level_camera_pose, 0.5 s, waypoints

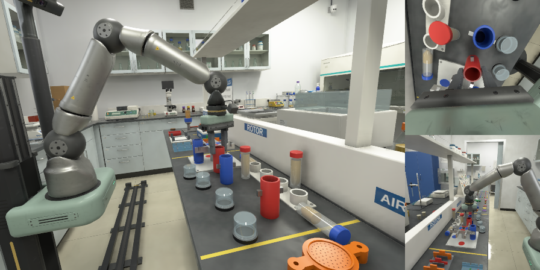R 46 189 674, 0 100 0, -82 0 -57, 41. Camera 283, -1 20 98, 100 5 0
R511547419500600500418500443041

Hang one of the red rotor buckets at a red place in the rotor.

R511528421500600500442500419035
